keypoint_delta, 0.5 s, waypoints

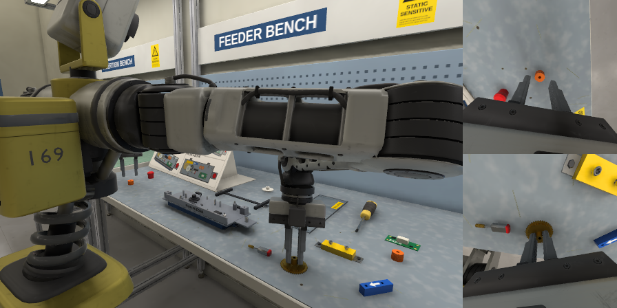R 134 321 490, -3 98 -17, 98 0 -21, 13. L -428 292 1045, 0 100 0, -95 0 -31, 38. Base. Camera 343, 0 20 98, 100 0 0

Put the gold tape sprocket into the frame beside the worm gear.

R494450506511500499487500505 B500500500
